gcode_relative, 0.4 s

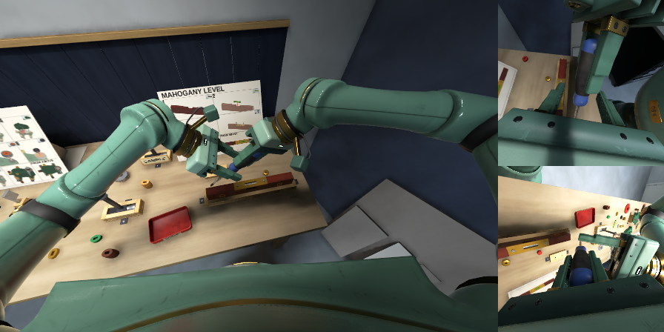R 360 -8 298, 0 66 -75, -40 68 61, 30. L 363 14 276, 0 -71 -70, -100 0 0, 60. Base. Head -4 54. Camera 108 -5 628, 58 -4 -81, -6 -100 0

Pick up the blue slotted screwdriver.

T1 G91 G1 X0.0 Y0.0 Z0.0 A0.0 B0.0 C0.0 S0.0
T2 G91 G1 X0.3 Y7.5 Z7.0 A0.0 B0.0 C0.0 S60.3
